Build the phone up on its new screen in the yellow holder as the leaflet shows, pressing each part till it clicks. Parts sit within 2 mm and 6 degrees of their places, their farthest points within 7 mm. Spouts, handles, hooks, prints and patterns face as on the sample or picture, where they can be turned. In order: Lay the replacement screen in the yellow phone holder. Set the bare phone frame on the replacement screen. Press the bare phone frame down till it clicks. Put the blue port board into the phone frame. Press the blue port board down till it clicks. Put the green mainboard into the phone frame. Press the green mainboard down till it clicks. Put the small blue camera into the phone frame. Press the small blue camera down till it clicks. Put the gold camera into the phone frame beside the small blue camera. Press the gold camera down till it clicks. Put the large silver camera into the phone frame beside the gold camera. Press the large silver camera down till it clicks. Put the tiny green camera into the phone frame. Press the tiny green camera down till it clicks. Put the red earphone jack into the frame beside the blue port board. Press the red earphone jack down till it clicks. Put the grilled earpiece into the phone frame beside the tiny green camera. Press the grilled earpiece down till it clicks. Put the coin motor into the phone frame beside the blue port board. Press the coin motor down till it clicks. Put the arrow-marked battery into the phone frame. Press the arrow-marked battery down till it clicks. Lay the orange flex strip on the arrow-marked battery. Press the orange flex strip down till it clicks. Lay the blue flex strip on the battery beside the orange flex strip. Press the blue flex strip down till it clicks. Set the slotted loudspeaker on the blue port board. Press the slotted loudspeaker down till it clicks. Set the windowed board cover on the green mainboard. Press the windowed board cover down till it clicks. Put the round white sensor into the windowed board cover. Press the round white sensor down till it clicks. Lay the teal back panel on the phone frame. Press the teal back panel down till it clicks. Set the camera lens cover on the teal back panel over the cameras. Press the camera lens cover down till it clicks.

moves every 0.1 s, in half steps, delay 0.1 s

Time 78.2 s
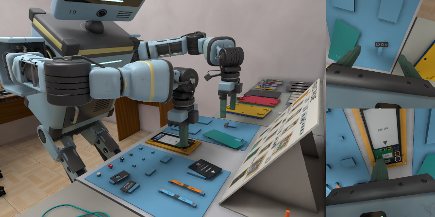C518 R510583400500600499557501582000e443520363 L557572445500600499557501582099e537506518

R494532499
R494540499
R494540499
R494538499
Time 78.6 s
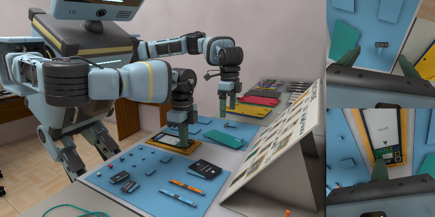C518 R510583400502600498557500582000e443521363 L557572445500600499557501582099e537506518

R496522500
R498506499
R500502500
hold
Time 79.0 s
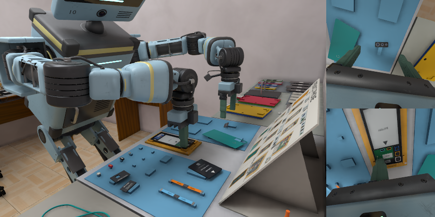C518 R510583400501600499557501582000e443521363 L558572445500600500557501582099e537506518

hold
hold
hold
R500496500
R496488498
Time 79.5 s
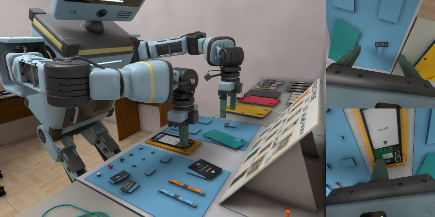C518 R510583400500600499557501582000e443521363 L557572445500600499557501582099e537506518

R482484491
R463484484500500500515e472484471
R443488475
R427490467
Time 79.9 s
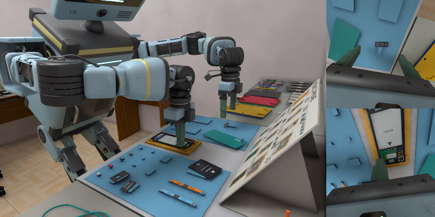C518 R504580398500600499557501582004e437518357 L558572445500600499557501582099e537506518

R415494461
R409496458
R405498458e414492449
R402498459e407488453
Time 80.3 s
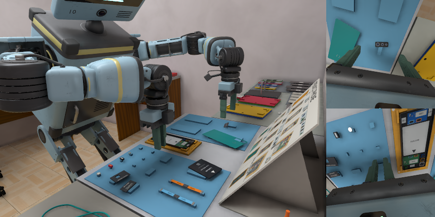C518 R485579389501600499557500582015e419517345 L557572445500600499557501582099e537506518

R405500458
R407502459
R414506462499500502500
R426508468
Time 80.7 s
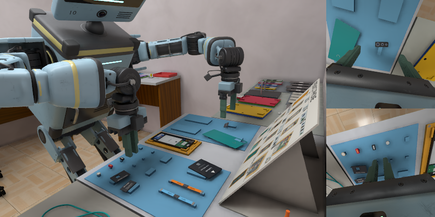C518 R467579382501600499557500582015e404517339 L557572445500600499557501582099e537506519

R451510478
R471510486
R489508495
hold
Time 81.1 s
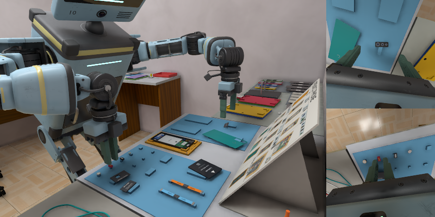C518 R455581376500600499557501582015e390518337 L557572445500600499557501582099e537506518

R500500500
hold
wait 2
R500508500
R500514500
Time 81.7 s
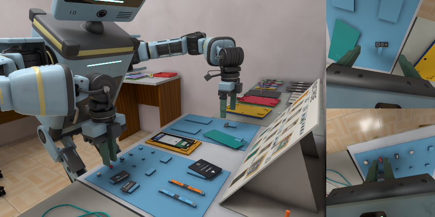C518 R455581376500600499557501582015e390518337 L557572445500600499557501582099e537506518

R500514500
R500510500e500496500
R500506500
hold
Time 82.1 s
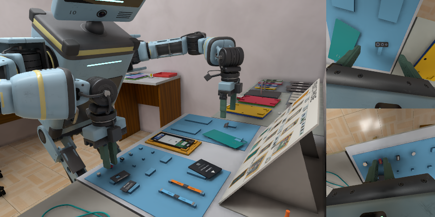C518 R455584376500600499557501582015e390519337 L557572445500600500557501582099e537506518

hold
R500500500500500500492
hold
hold
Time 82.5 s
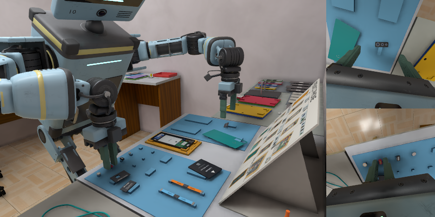C518 R455584376500600499557501582013e390518337 L557572445500600500557501582099e537506518

hold
hold
R500500500500500500497
hold
hold
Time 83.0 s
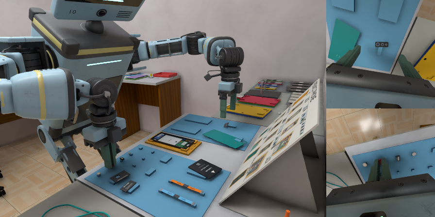C518 R455584376500600499557501582006e390518337 L557572445500600499557501582099e537506518

R500490500
R502480501
R512480517
R524486536
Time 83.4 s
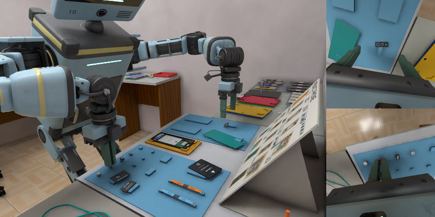C518 R455582376500600499557501582006e390517337 L557572445500600499557501582099e537506518

R540490555
R550492567
R557494579e598498528
R562494588e606496538
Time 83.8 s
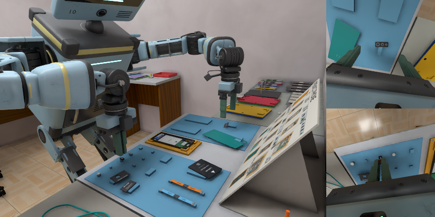C518 R463579387500600499557501582006e404518340 L558572445500600500557501582099e537506518

R564496592e604502546
R565498590e600506555
R565502590e594506562
R563502589e587506567
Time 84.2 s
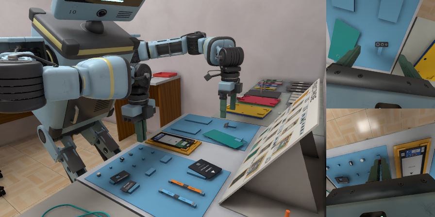C518 R477579406500600499557501582006e427518350 L557572445500600500557501582099e537506518

R556506581e573506565
R549508568e557508557
R534510545e538506541
R520510528
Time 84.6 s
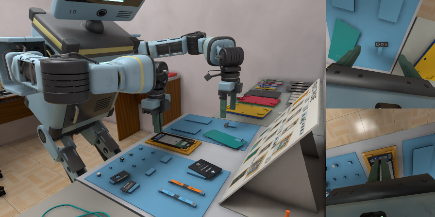C518 R490580424500600498557502582006e444519364 L558572445500600499557501582099e537506518

hold
R501502503
hold
hold
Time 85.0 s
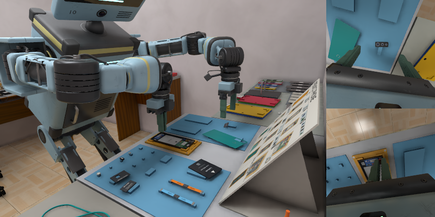C518 R492581427500600498557501582006e446520367 L557572445500600499557501582099e537506518

hold
R501504498
R502510501501502498500
R502510501
R500508500
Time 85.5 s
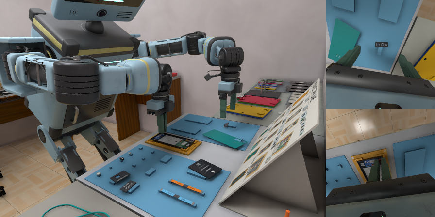C518 R493583427501600499558500582006e446521367 L557572445500600499557501582099e537506518

hold
R500502500500500500505
hold
hold
hold
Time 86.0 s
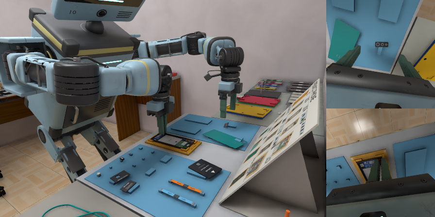C518 R493583427501600499558500581006e446521367 L557572445500600499557501582099e537506518

hold
hold
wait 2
R500496500
R498494499500500500489
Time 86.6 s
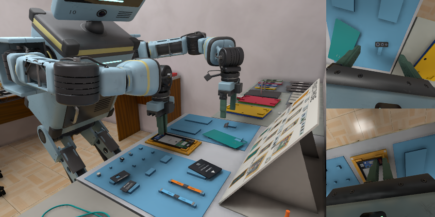C518 R493583427501600499558500581011e446521367 L557572445500600499557501582099e537506518

R496494494
R495498488
R497504492
R498510499
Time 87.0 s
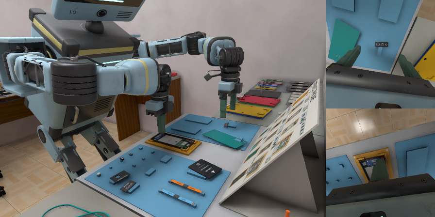C518 R492582426501600499558500581000e445521366 L557572445500600499557501582099e537506518

hold
hold
hold
R498512499
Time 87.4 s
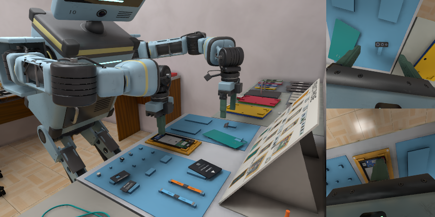C518 R492583426501600499558500581000e445521366 L557572445500600499557501582099e537506518

R496524498
R494532499
R492538498
R492538498
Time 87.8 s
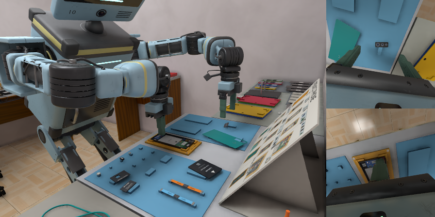C518 R492584426503600499558499581000e445522365 L557572445500600499557501582099e537506518

R492536498
R496520500
R498504499
R500500500
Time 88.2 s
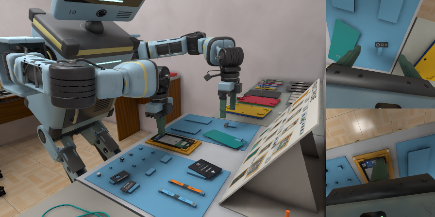C518 R492584426502600499558500581000e445522365 L557572445500600500557501582099e537506518

hold
hold
hold
R500496500
R497488496
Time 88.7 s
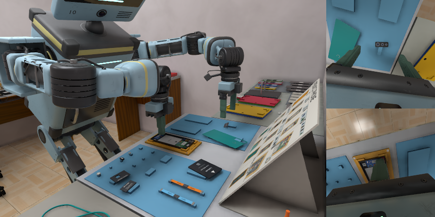C518 R492583426501600499558500581000e445522366 L557572445500600499557501582099e537506518

R488482483e489480486
R476484466500500500516
R461488448500502500500
R450492433
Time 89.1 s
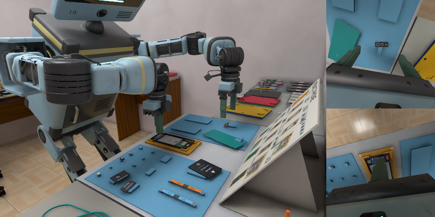C518 R489580422501600499558500581005e442519362 L558572445500600499557501582099e537506518

R443494421499502502500
R438496414499504502500
R437498411e406492443
R438502414e402490450
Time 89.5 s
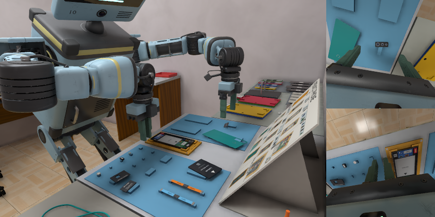C518 R475579403501600499560500580016e420518346 L558572445500600499557501582099e537506518

R442504423499502502500e408494460
R451508436e421500470
R466510455500502500500e445502484
R482512473500502500500
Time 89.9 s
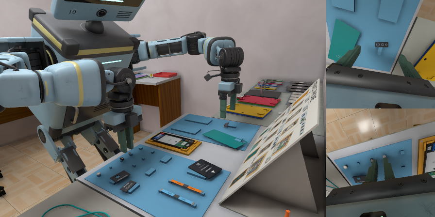C518 R464580389500600499561501579016e406517340 L557572445500600500557501582099e537506518

R493508488
hold
hold
hold
hold
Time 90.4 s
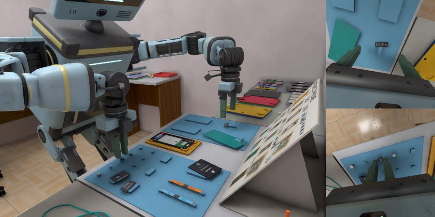C518 R461581385500600499561501579016e401518339 L557572445500600499557501582099e537506518

R500508500
R500514500
R499514502
R500510500
hold
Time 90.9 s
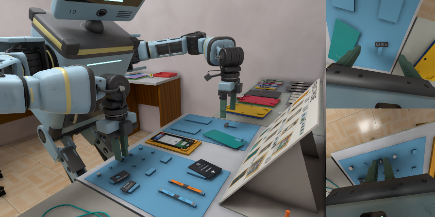C518 R461584386500600499561501579016e402519339 L557572445500600499557501582099e537506518

R500502500
hold
R500500500500502500491
hold
